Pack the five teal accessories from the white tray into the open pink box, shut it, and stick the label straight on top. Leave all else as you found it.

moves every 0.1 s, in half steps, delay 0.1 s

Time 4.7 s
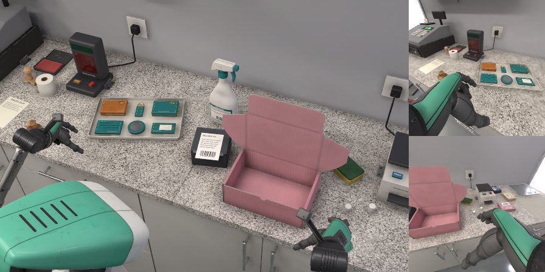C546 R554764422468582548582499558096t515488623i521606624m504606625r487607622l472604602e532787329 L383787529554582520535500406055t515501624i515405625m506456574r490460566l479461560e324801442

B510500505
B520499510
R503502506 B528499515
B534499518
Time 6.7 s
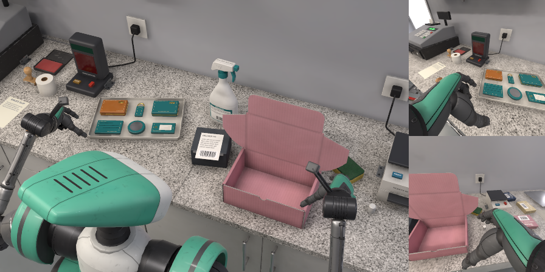C546 R561764455464582544576499565096t515488623i521606624m504606625r487607622l472604602e548787360 L382787547552582524543500410055t515500624i515406625m506456574r490460566l479461560e331801455

L561498552500514500500t500499500i500501500
L575498564500518500500
L582496572500520500500
L583496575500520500500e533460580
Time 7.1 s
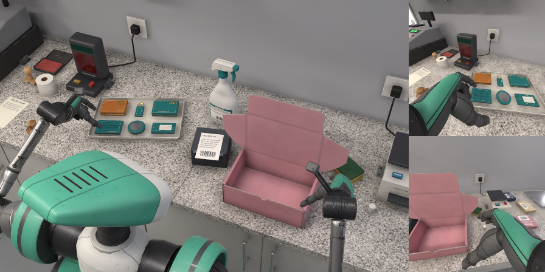C546 R561764455464582544576499565096t515488623i521606624m504606625r487607622l472604602e548787360 L396787558554582518532499405052t515499625i515407626m506456574r490460566l479461560e331792466

L583498575501518498500e560490579
L585500576501520498500
L587504575501520498500
L590512574501520498500
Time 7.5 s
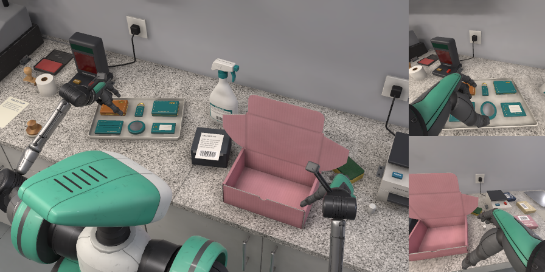C546 R561764455464582544576499565096t515488623i521606624m504606625r487607622l472604602e548787360 L414787573557582509518499402053t515499625i515407625m506456574r490460566l479461560e342788483

L588522573502522501500
L585532571502522501500
L578542566501520498500
L571548558501518498500
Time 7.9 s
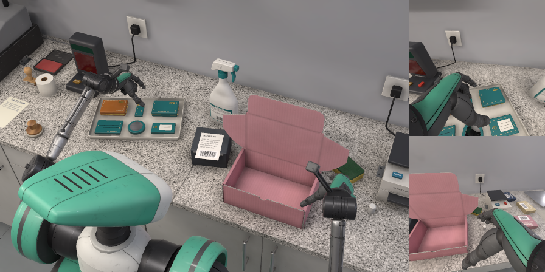C546 R561764455464582544576499565096t515488623i521606624m504606625r487607622l472604602e548787360 L432793588557582499502498400053t515499625i515407625m506456574r490460566l479461560e362787495

L554544544502514501500
L537534528502510501500
L519518512
hold
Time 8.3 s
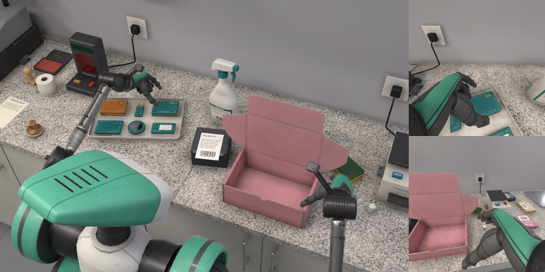C546 R562765455464582544576499565096t515488623i521606624m504606625r487607622l472604602e548787360 L442801596557582494492498400053t515499625i515407625m506456574r490460566l479461560e377784500

hold
L506520501
L514542503
L520556501501500498500
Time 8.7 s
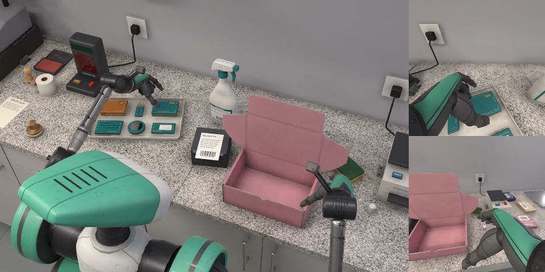C546 R561764455464582544576499565096t515488623i521606624m504606625r487607622l472604602e548787360 L443804597557582494492499400053t515499625i515407625m506456574r490460566l479461560e378784500

L517554502
L509548500
L503538499
L500522500
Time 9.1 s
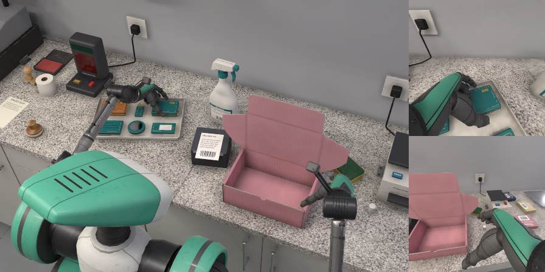C546 R561764455464582544576499565096t515488623i521606624m504606625r487607622l472604602e548787360 L446815597558582495492499400053t515499625i515407625m506456574r490460566l479461560e381788499

hold
hold
hold
Lt500495500i500506500
Lt500490500i500510500
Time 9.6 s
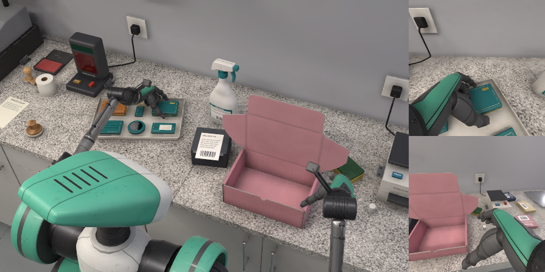C546 R561764455464582544576499565096t515488623i521606624m504606625r487607622l472604602e548787360 L446816597558582495492500400052t515499625i515407625m506456574r490460566l479461560e381789498

Lt500496500i500504500
Lt500492500i500508500m500500497r500500498l500500498
Lt500487500i500513500r500500497l501500497
Li501514500m500500497
Lt501485499i501515499m500500497r500500497l501499497
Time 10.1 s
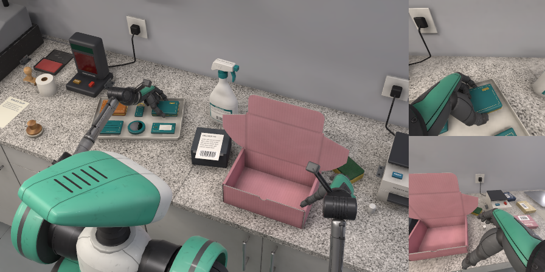C546 R561764455464582544576499565096t515488623i521606624m504606625r487607622l472604602e548787360 L446816597557582495492500400043t515493625i515414625m506456571r490460564l479461557e381789498

Lt501485499m500500497r500500497
Lm500500497l500500498
Lt500486499m500500497r500500497l500500498
hold
L501492498m500500497r500499497l500499498
L501470498
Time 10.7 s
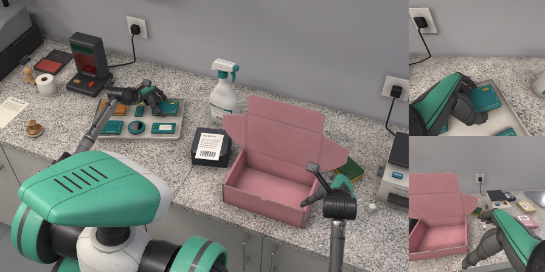C546 R561764455464582544576499565096t515488623i521606624m504606625r487607622l472604602e548787360 L446816597558582495492500400041t515491624i515415625m506456566r490460560l479460554e381789498

L505442494
L515422483500502500500i501514499m500499498r500499498l500499498
L526412468500506500500
L535410455500508500500
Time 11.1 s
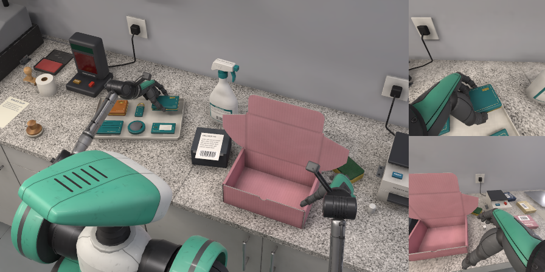C546 R561764455464582544576499565096t515488623i521606624m504606625r487607622l472604602e548787360 L448806595558582495492499400041t515491624i515415625m506456564r490459557l479459552e381787499

L536420440500508500500r499498499e483492502
L532436422498508499500
L524456406498508499500
L519472395500510500500
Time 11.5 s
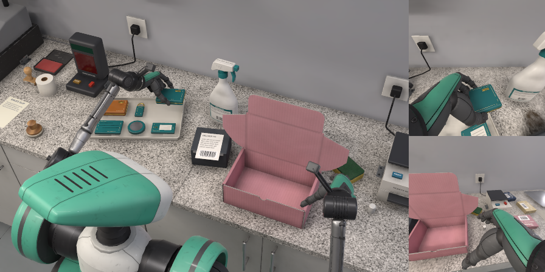C546 R562765455464582544576499565096t515488623i521606624m504606625r487607622l472604602e548787360 L455790582557582492486499401041t515491624i515415625m506455563r490457556l478458551e377785499

L516486391500510500500
L514494390498508499500
L518498392497508501500
L530500394497510501500
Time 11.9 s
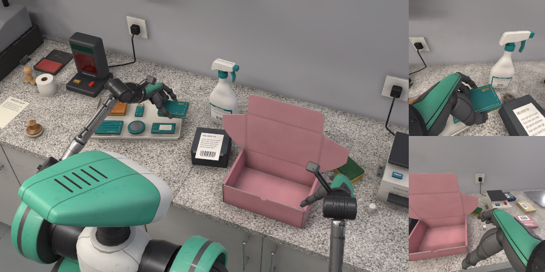C546 R561764455464582544576499565096t515488623i521606624m504606625r487607622l472604602e548787360 L458786560557582489481500402041t515491624i515416625m506455563r490457556l478458551e369792495

L544500399498510499500
L558502406498510499500
L569502414498510499500e534508504
L579500422497510501500
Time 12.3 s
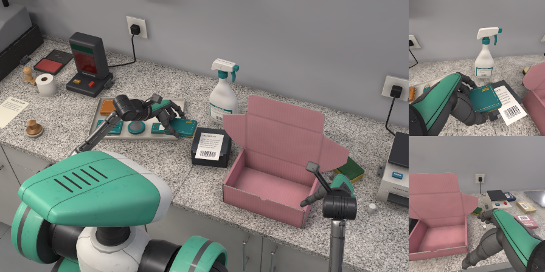C546 R561764455464582544576499565096t515488623i521606624m504606625r487607622l472604602e548787360 L466785538556582485475500403041t515491624i515416625m506455563r490457556l478458551e369796492

L584500429499508502500
L590498436500508500500
L593498443500508500500
L598500447498508499500
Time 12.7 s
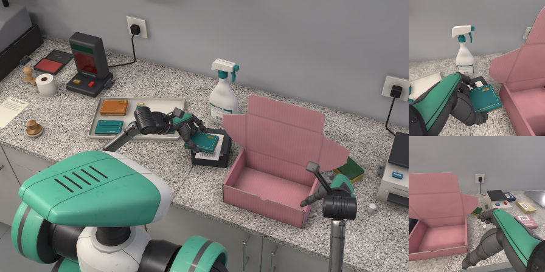C546 R561764455464582544576499565096t515488623i521606624m504606625r487607622l472604602e548787360 L484786522554582481469499405041t515491624i515416625m506455563r490457556l478458551e382797494

L598500450500508500500
L598500450501508498500
L597502449501506498500e568474499
L596508451501506498500e562464503
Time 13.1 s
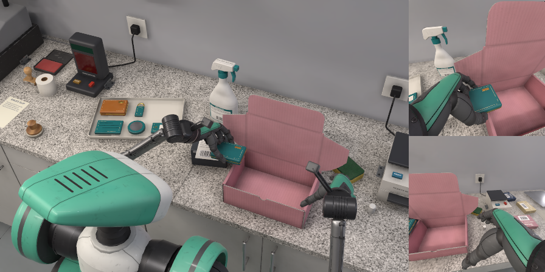C546 R561764455464582544576499565096t515488623i521606624m504606625r487607622l472604602e548787360 L505786511553582478463499407041t515491624i515416625m506455563r490457556l478458551e399795493

L591514455500506500500t502486499e562474494
L587524458498508499500e564488481
L575528465
L553526476501504498500
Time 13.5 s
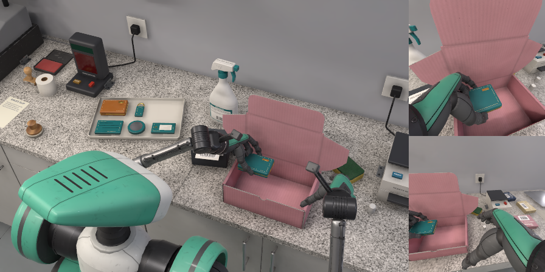C546 R561765455464582544576499565096t515488623i521606624m504606625r487607622l472604602e548787360 L525789500552582475459498409041t515491624i515415625m506455563r490457556l478458551e413790492

L528518485
L509508496
hold
hold
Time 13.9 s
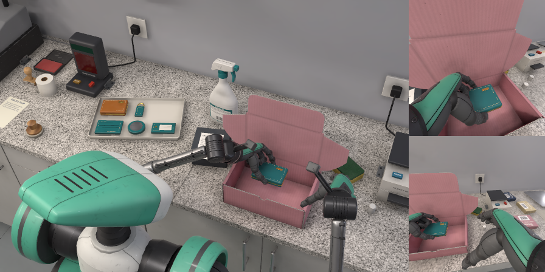C546 R562764455464582544576499565096t515488623i521606624m504606625r487607622l472604602e548787360 L533793496551582474457499410041t516491624i515415625m506455563r490457556l478458551e419790489

hold
hold
L504514497
L508532497
